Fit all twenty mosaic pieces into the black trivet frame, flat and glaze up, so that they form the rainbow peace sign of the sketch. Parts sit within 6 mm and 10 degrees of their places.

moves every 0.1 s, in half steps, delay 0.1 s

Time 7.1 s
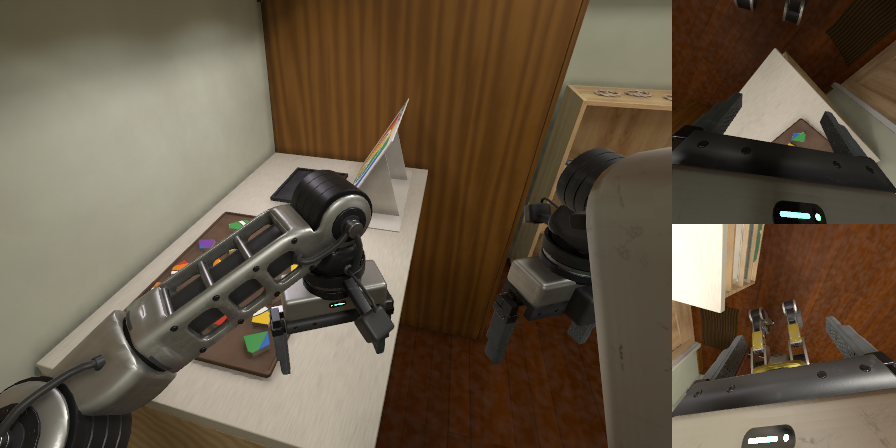C533 R562594323500600499597500524110e626572331 L499599323500600500403500475110e445574286

hold
R500496500 L500496500
R500488500e500488500 L500488500e500488500
R500476500e500476500 L500476500e500476500
R500466500e500466500 L500466500e500466500
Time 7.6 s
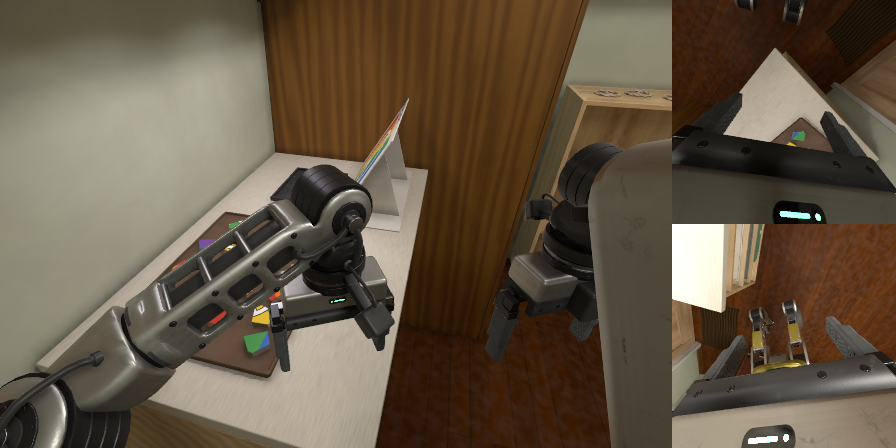C533 R562591323500600499597500524110e626569331 L499596323500600500403500475110e445571286

R500458500e498460499 L500458500e500460500
R500452500e498456499 L500452500e502456501
R500452500e498456499 L500452500e502456501
R500458500e500458500 L500458500e500458500
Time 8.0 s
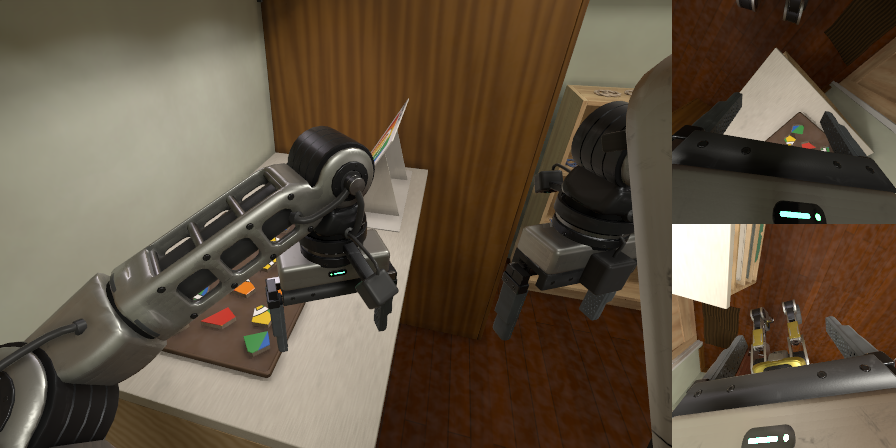C533 R562580323500600499597500524110e625559331 L499585323500600500403500475110e446561286

R500460500e500460500 L500460500e500460500
R500460500e500460500 L500460500e500460500
R500460500e500460500 L500460500e500460500
R500462500e500460500 L500462500e500460500
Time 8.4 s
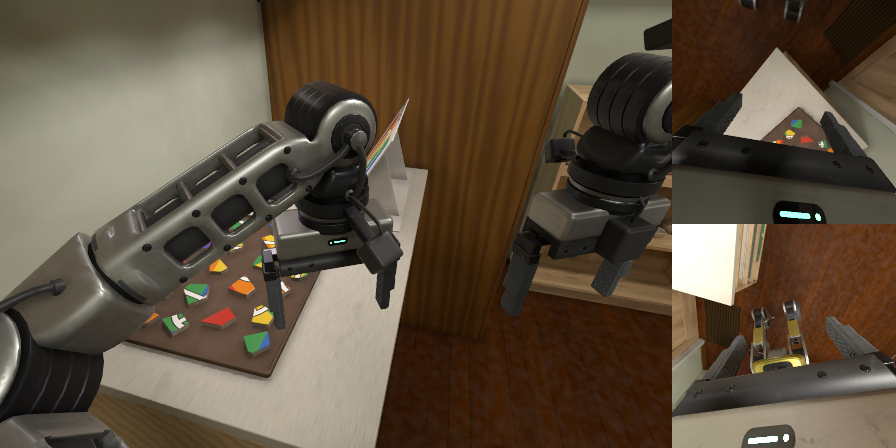C533 R562571323500600499597500524110e625550331 L499576323500600500403500475110e446552286

R500462500e500460500 L500462500e500460500
R500460500e500460500 L500460500e500460500
R500460500e500460500 L500460500e500460500
R500462500e500462500 L500462500e500462500
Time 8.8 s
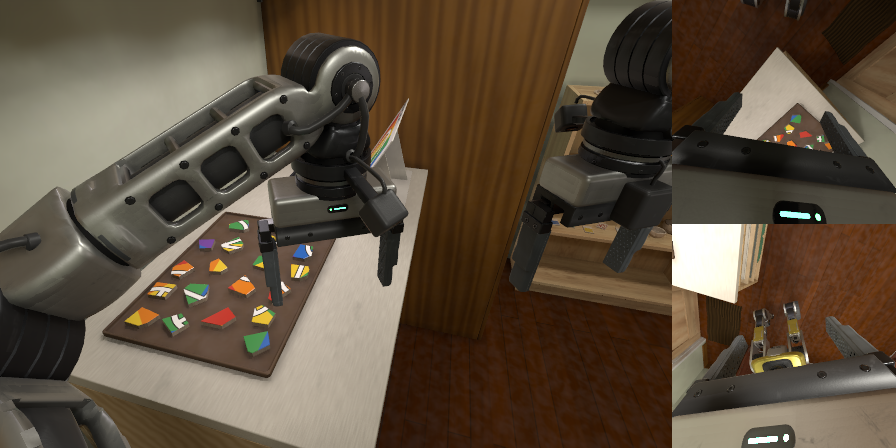C533 R562562323500600499597500524110e625541331 L499567323500600500403500475110e446543286

R500462500e500462500 L500462500e500462500
R500462500e500462500 L500462500e500462500
R500462500e500462500 L500462500e500462500
R500464500e500462500 L500464500e500464500
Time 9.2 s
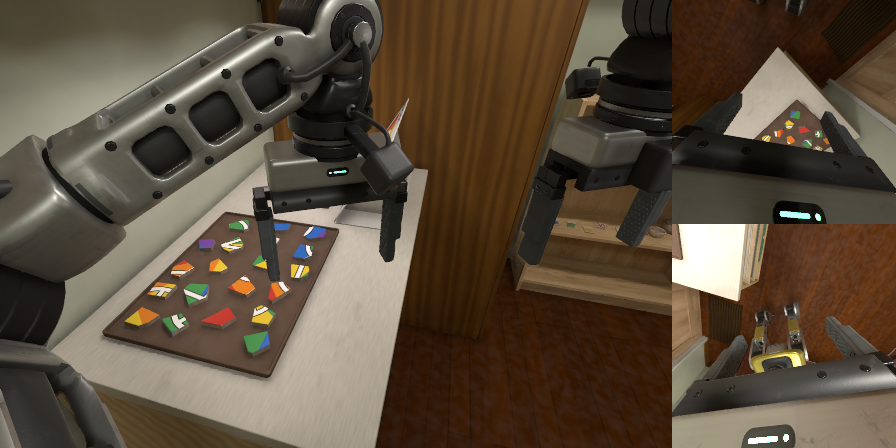C533 R562554323500600499597500524110e625533331 L499559323500600500403500475110e446535286

R500468500e502464501 L500468500e498466499
R500476500e504470501 L500478500e496470499
R500488500e502484501 L500488500e496482499
R500498500
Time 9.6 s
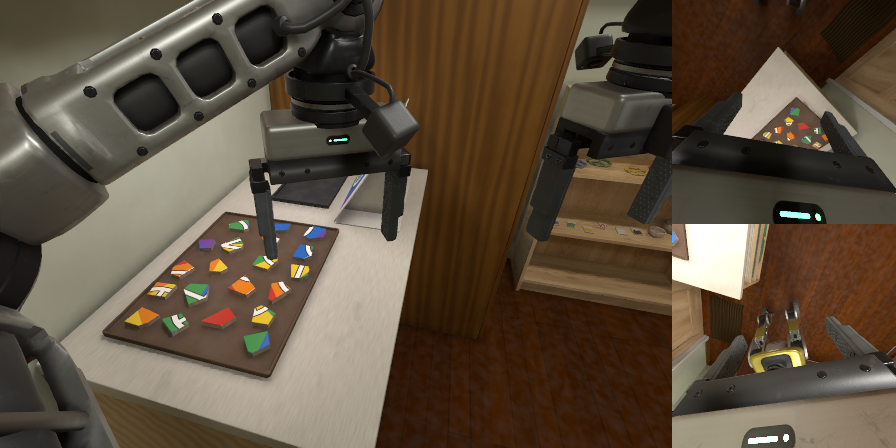C533 R562549323500600499597500524110e626526331 L499554323500600500403500475110e445529286

hold
hold
hold
hold
B500500497
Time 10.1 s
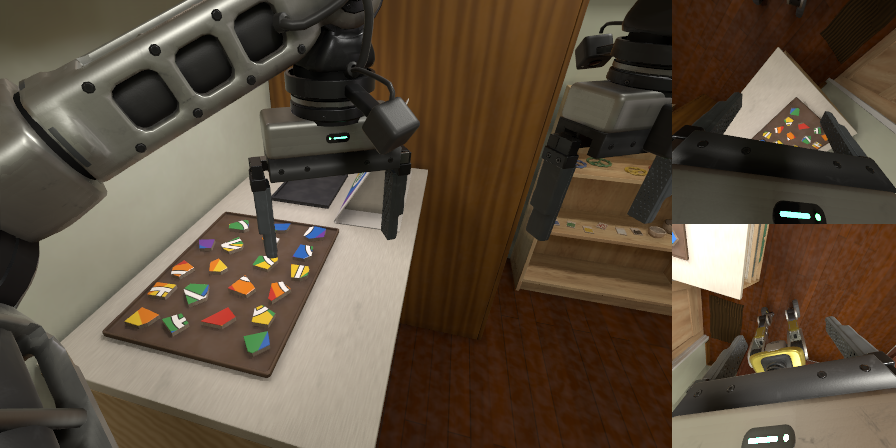C533 R562549323500600499597500524110e626527331 L499554323500600500403500475110e445529286

L500500500 B502500490
B503500480
B505500469
R502500501 B506500460
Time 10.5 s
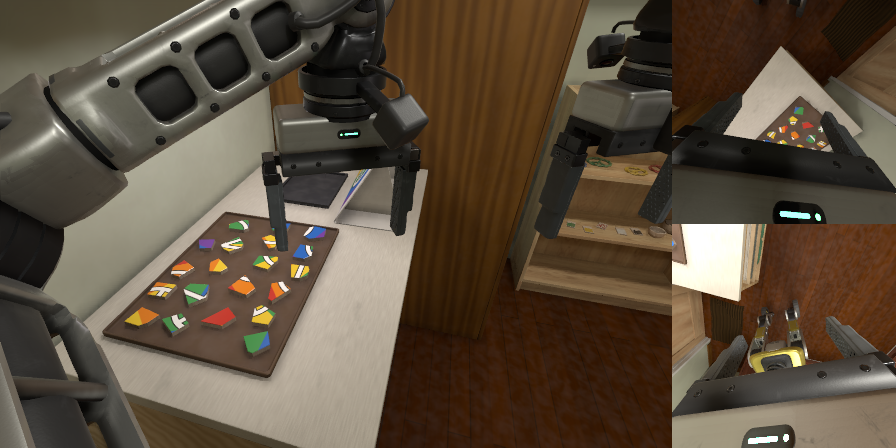C533 R567549323500600499598500519110e631527328 L504554327500600500402500481110e448529293

L502500501 B507500451
B508499444
B509499437
R502500500 B510499431
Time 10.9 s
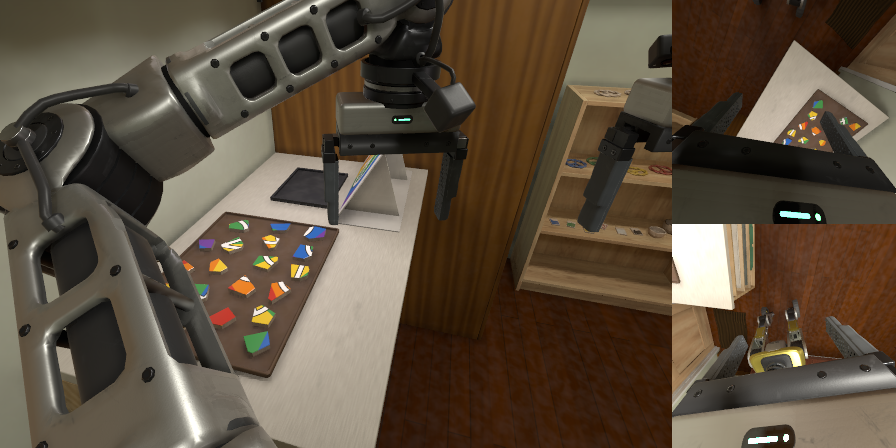C533 R581549323500600499600500502110e645527317 L520554338500600500400500498110e458529314

L502500500 B511500427
B511500424
B511499422
B512499422
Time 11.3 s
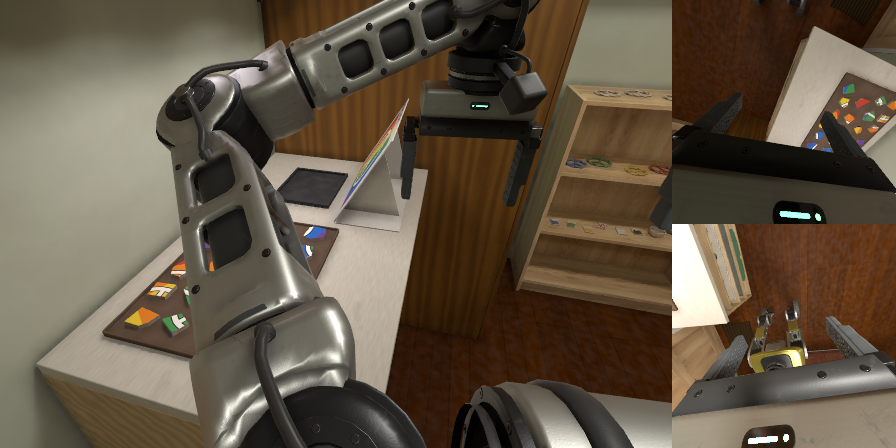C533 R599549319500600499598500478110e660527298 L543554348500600500402500521110e478529339

B512499423
R500500500 B511499426
B510499429
B509499434
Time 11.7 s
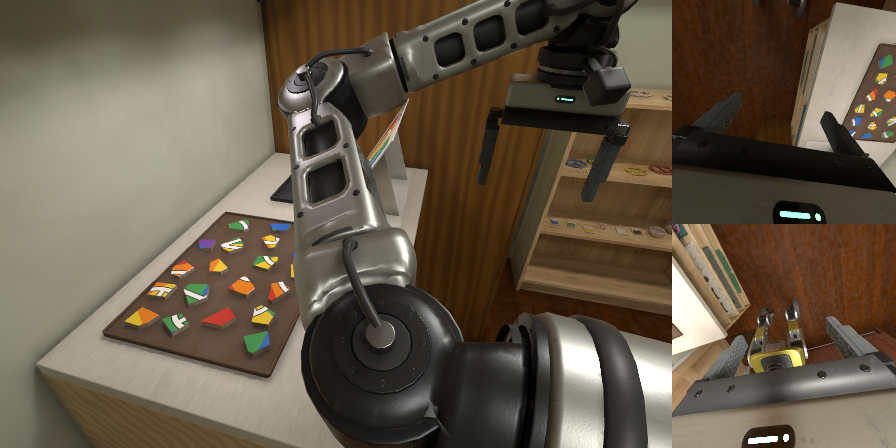C533 R616549312499600500590500456110e670527277 L569554352500600500410500543110e503529359

B509500440
B508500447
B507500455
L498498501 B505500465
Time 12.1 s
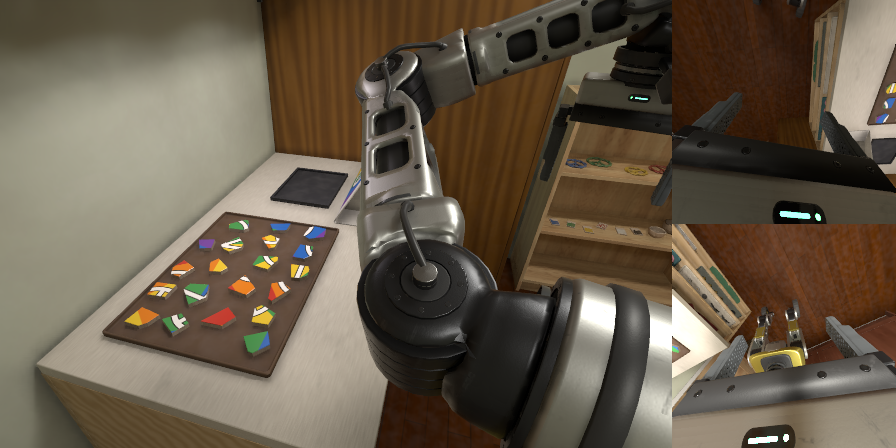C533 R627549303499600500581500442110e675527260 L587554352500600500418500558110e523529369

B504500474
B502500484
R498500504 L498500501
B503500501
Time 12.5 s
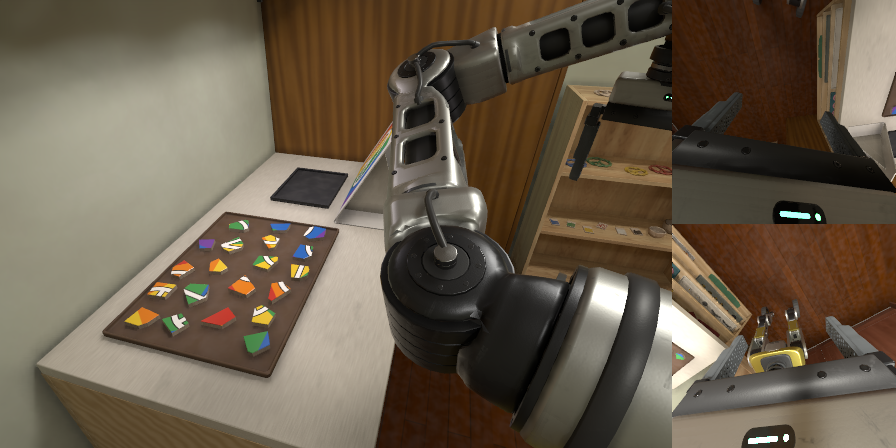C533 R630549301499600500578500438110e675527255 L593554351500600500421500562110e530529371

B510500505
R503500501 L501502502 B517500509
B523500512
B529500515
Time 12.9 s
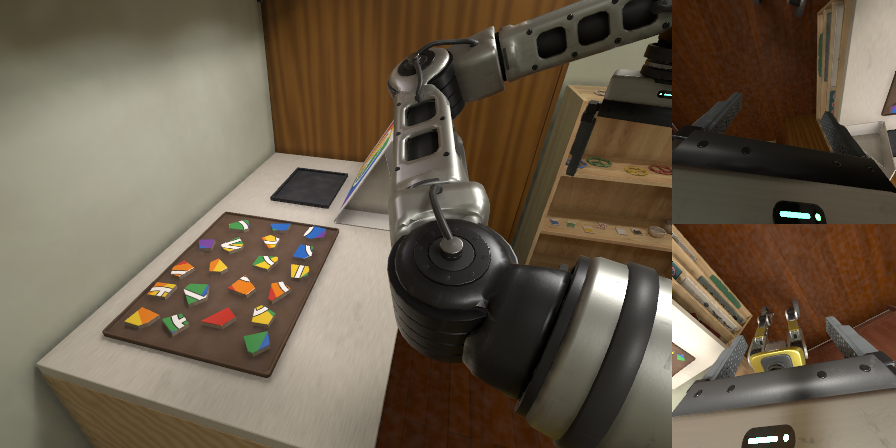C533 R633549308499600500580500440110e679527263 L594554357500600500420500560110e531529376

B536500518
B541501522
R500502504 B546501525
B551501527
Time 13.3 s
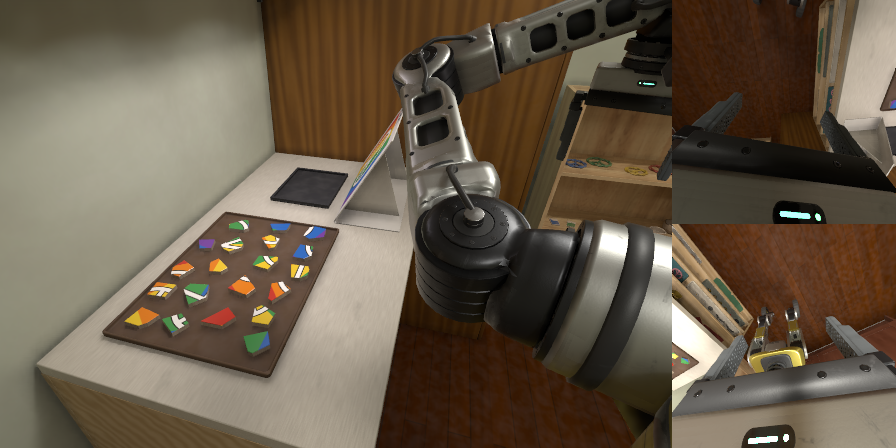C533 R640549327499600500583500445110e689527286 L598554373500600500416500554110e534529388

L498500501 B556502529
B560502531
B563502534
B565502535
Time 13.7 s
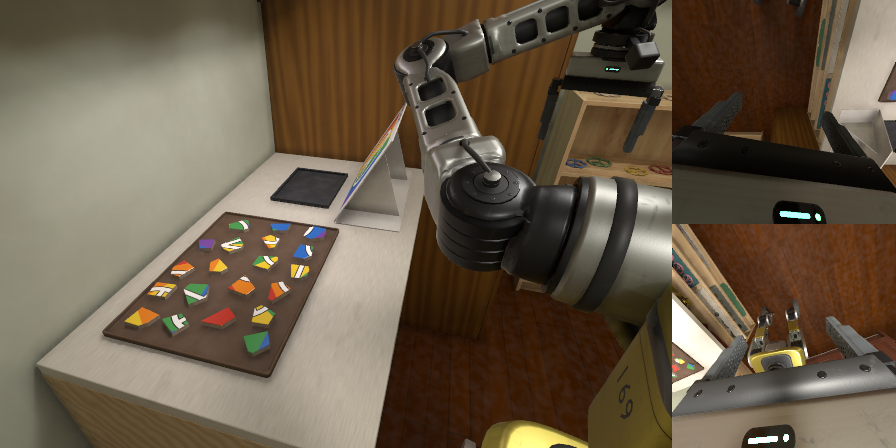C533 R648549356499600500588500453110e701527320 L602554398500600500411500546110e536529407

B567502536
B569502537
B571503538
B571503537
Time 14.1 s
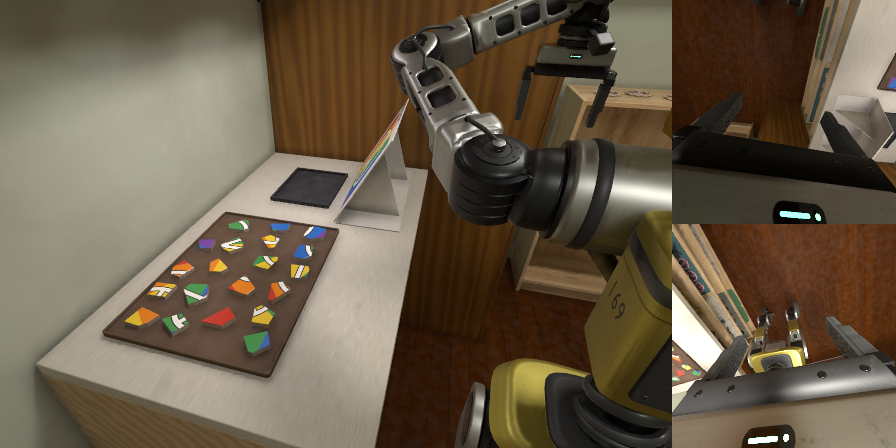C533 R654549391499600500593500464110e711527361 L603554428500600500407500536110e537529429

B570502537
B569502537
B568502536
B566502535
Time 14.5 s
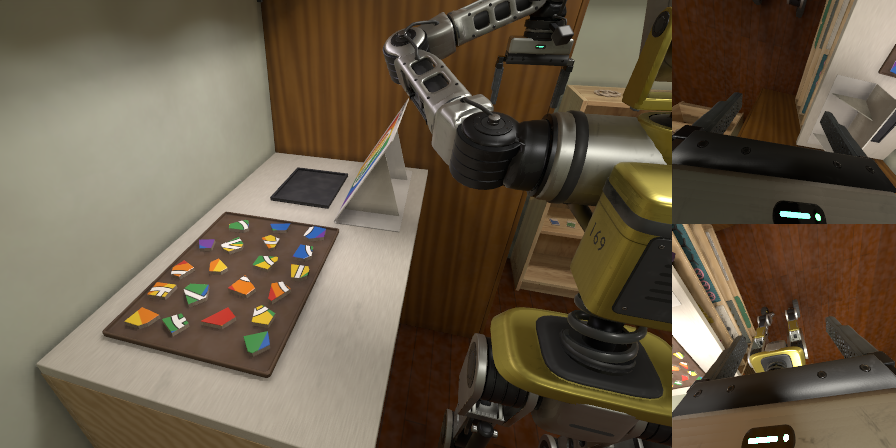C533 R656549427499600499597500475110e715527404 L601554457500600500403500525110e535529451

B563502534
B559502532
B555502529
B551502527
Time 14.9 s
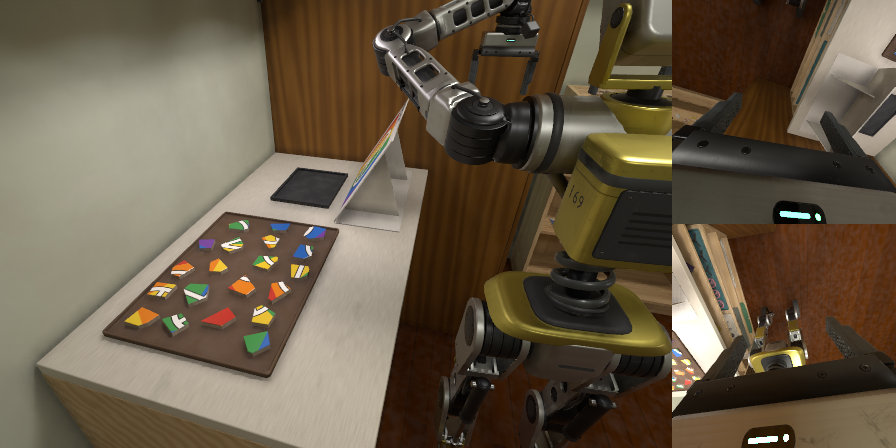C533 R654549458500600499599500484110e716527440 L596554483500600500401500515110e532529469

B546501525
B541500522
B535500519
R502498498 B529501515
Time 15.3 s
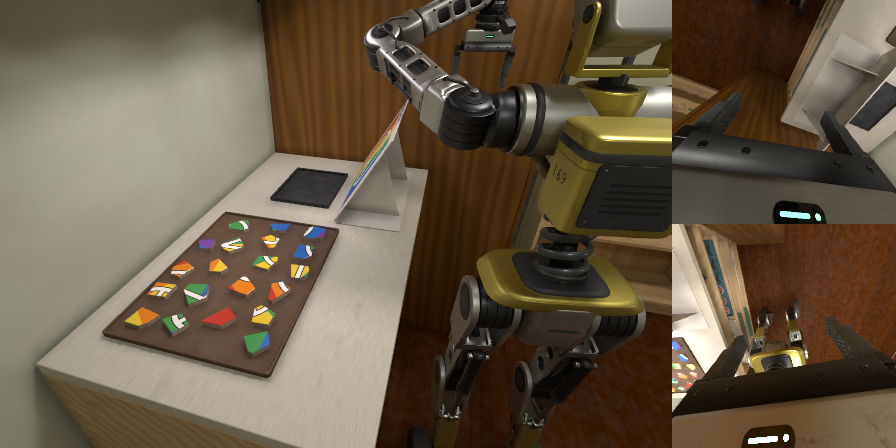C533 R651549479500600499600500491110e714527466 L592554500500600500400500508110e528529482

B523501512
B517500509
B510500505
hold
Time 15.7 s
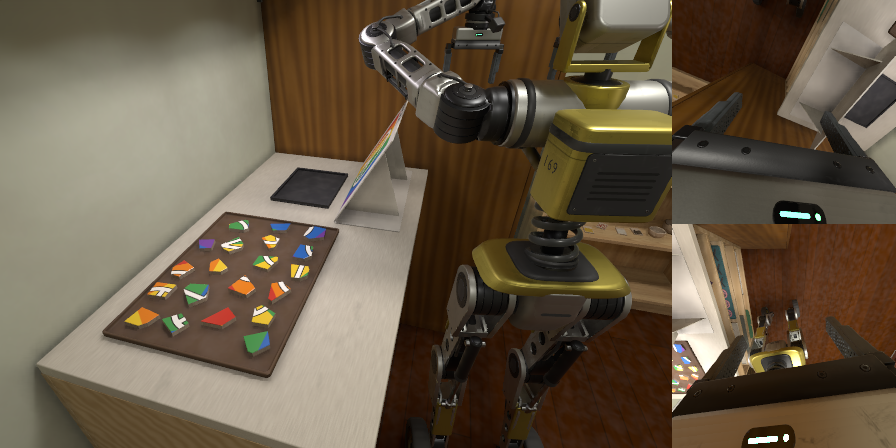C533 R649549488500600499600500494110e712527477 L589554507500600500400500505110e526529487

hold
hold
hold
hold
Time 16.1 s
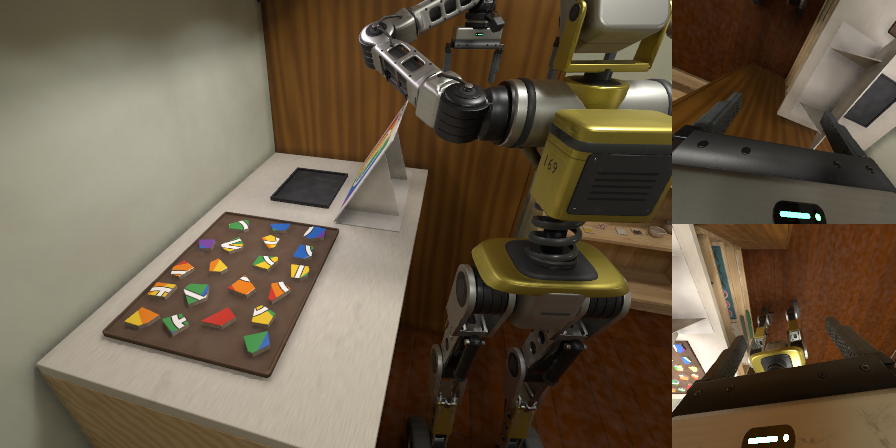C533 R649548488500600499600500494110e712527476 L589554507500600500400500505110e526529487

hold
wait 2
L498500502500498500500
L490502506500494498500
L482504509500490498500
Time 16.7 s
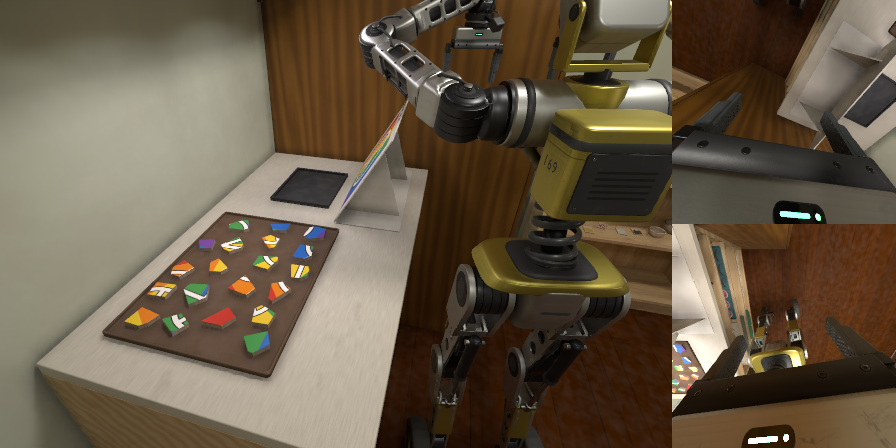C533 R649549488500600499600500494110e712527476 L589554507500600500400500504110e525529487

L473506513500484496500
L463510517498478496500
L453512518498472494500
L443514522498468494500
